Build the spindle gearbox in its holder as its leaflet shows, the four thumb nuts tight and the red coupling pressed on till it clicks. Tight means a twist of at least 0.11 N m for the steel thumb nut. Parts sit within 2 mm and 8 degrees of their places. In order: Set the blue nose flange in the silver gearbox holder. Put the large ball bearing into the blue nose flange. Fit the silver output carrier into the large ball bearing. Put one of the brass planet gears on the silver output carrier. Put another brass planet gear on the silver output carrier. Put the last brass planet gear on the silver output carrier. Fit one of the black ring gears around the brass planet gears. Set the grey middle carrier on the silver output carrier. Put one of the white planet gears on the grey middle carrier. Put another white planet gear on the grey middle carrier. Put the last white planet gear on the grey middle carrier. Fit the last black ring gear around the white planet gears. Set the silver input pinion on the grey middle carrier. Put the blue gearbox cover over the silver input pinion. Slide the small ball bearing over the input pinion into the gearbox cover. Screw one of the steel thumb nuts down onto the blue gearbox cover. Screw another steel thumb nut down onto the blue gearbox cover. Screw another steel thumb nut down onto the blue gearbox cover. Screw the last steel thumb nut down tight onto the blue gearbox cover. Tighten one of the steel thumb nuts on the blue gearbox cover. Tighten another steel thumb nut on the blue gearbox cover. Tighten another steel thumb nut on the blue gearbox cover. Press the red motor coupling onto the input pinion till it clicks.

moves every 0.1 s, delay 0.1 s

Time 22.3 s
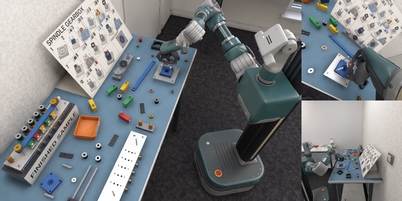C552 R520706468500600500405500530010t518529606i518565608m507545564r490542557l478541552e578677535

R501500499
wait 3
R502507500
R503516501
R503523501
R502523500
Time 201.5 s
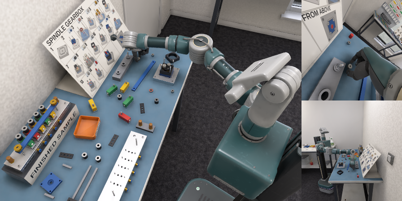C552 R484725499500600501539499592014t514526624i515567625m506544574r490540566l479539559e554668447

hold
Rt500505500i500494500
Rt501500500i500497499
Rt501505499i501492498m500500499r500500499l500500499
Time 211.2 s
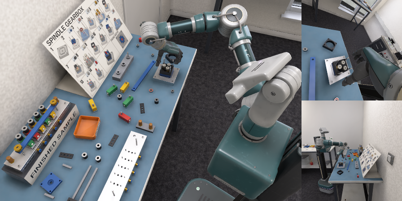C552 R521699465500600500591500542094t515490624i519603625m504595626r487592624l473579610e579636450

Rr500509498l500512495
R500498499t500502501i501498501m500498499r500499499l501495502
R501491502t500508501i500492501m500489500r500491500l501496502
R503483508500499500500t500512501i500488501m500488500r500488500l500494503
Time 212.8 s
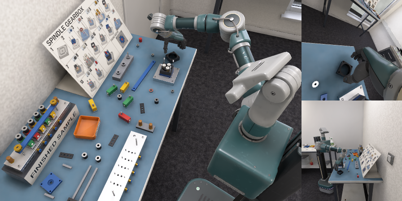C552 R530713503501600500585500552073t515503625i521590626m504591625r488592622l473592608e582646454

R500506498t500498500m500501500
R500503498
hold
hold
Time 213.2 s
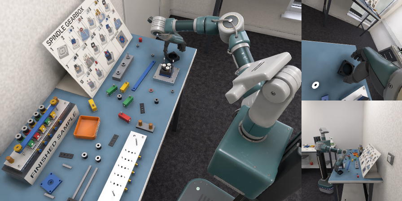C552 R530716503501600500585500552075t515502625i521592626m504592625r488592622l473592608e582647454

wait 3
R501505495500499501500
R501511493
R502515494500499500500e502511503
R501514497e500513503
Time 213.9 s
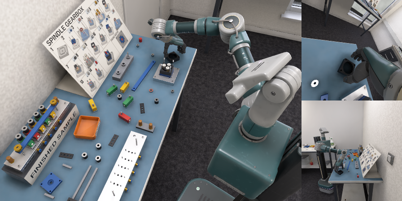C552 R531718502500600500585500553075t515502625i521592626m504592625r488592622l473592608e583648455

R501512498
R500508498
R500504498
hold
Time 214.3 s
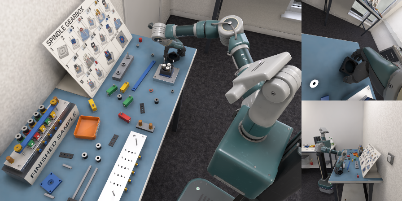C552 R531723501500600500585500553075t515502625i521592626m504592625r488592622l473592608e583652455

hold
Rt500503500i500496500m500495500r500494500l500494501
Rt500509500i500490500m500489500r500489500l500488501
Rt500509500i500489500m500488500r500488500
Rt500509500i500495500m500495500r500495500l500500499
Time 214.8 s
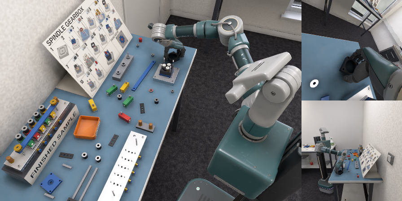C552 R531723501500600500585500553062t515508625i521585626m504584626r488584622l473582610e583652455

Rt500502500i500495500m500496500l500500499
Rt500498500i500499500m500499500l500498500
Rt500506499i500496499m500497499r500499500l500494500
Rt501515498i500492499m500495499r500498500
Rt501521497i500489499m500494499r500497500l500498500
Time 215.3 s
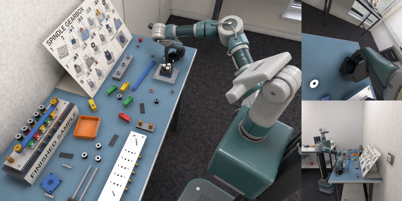C552 R531723501500600500585500553053t515512625i521579625m504579625r488582622l473578609e583652455

Rm500494499
Rt501521496i500486498m500490498r500496500l500496500
Rt501520497i500487498m500491498
Rt500518498i499489499m500492499
Rt500515498i499491499m501493499
Rt499513498i500492499m501494499
R500497498t499509499i500494499m500495499r500498500
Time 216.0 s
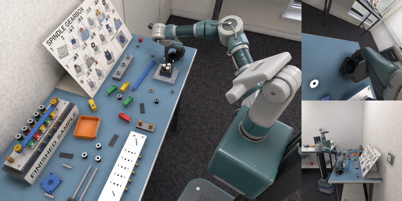C552 R531723501500600500585500553051t516512624i521578626m504578626r487580622l473573609e583652455

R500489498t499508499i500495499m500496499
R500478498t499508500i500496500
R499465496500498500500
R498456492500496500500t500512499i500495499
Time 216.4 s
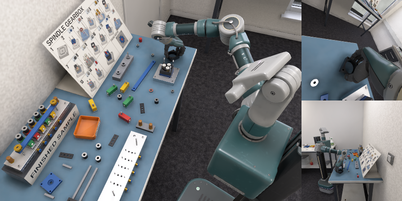C552 R531718501500600500585500553052t515511624i521578625m504578625r487580622l473573609e584650455

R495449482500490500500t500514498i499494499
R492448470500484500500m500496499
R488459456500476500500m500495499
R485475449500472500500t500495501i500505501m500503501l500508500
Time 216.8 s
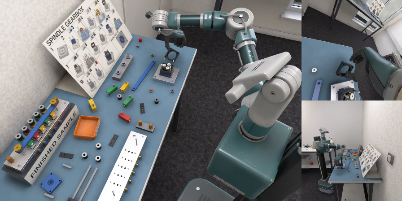C552 R528699493500600500575500566036t515522623i520573625m504574625r487579622l473573609e588642454

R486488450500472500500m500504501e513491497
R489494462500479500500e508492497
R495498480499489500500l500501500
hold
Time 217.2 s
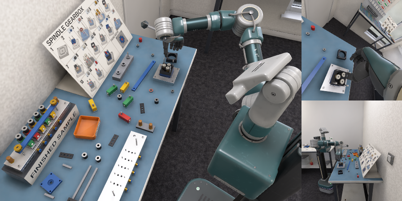C552 R523694476500600501548499587047t515516624i520578626m504578626r487578622l473581609e594638452

R500500499
R501500501500499500500t500497500i501503500m500503500r500503500l500503500
R503504509501494500500t500491500i501508500m500509500r500509500l500509500
R505510519501488500500t500487500i500513500m500513500r500513500l500510499
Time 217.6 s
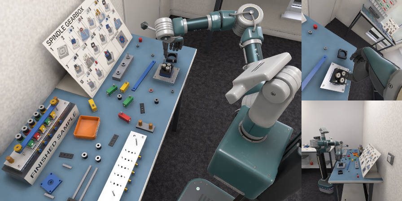C552 R523694476500600500547500588051t515514624i521580626m504580626r487580622l472583610e594637452

R507516531500482501500
R508521538500479501500l500504499
R508527538500479501500e525528507
R507530532500482501500
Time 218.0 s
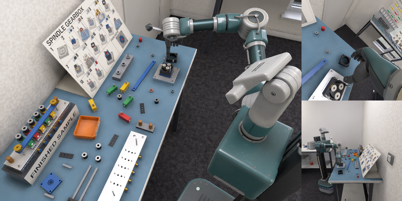C552 R526701490500600500523500597074t515502624i521592626m504591626r487592622l472592608e602643454

R505530521500488501500
R503526512501493501500
R501520504
R501513500501499500500
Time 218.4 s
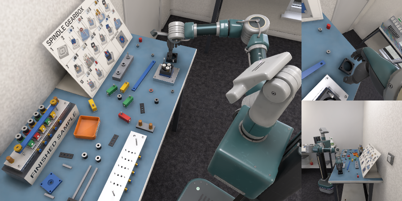C552 R527713498500600500508500600075t515502624i521592626m504591626r487592622l472592608e607651456

R500506499
hold
R500500499
hold
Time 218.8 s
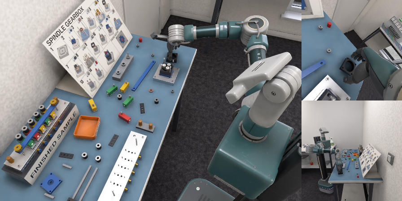C552 R527715498500600500508500600075t515502624i521592626m504591626r487592622l472592608e607652456

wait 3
R503500502500502500500
R505502504500504500500
R506507506500506500500
R506511505500505500500e499511502
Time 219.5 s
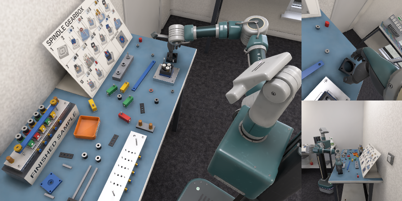C552 R529716500500600500511500599075t515502624i521592626m504591626r487592622l472592608e607652456

R504513503500503500500e501513502
R502512501
R500509499
R500507498
